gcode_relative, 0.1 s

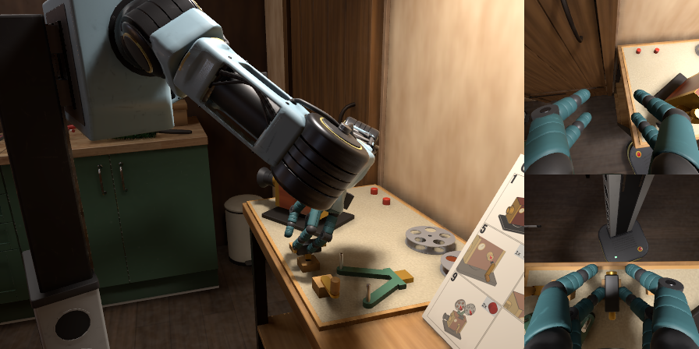R 307 -216 72, -48 16 -87, 31 95 0, 36, tips 19 -26 131, 19 26 131, -19 16 131, -19 -16 131. L 521 221 209, 58 -28 -76, -42 -91 1, 57, tips 19 37 131, 19 -37 131, -19 -37 131, -19 37 131. Base. Camera -142 -835 456, 49 82 -31, 85 -52 -5

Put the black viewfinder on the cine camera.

T1 G91 G1 X5.6 Y7.1 Z14.6 A0.0 B-0.2 C-2.8 S35.7
T2 G91 G1 X0.0 Y0.0 Z0.0 A0.0 B0.0 C0.0 S57.6
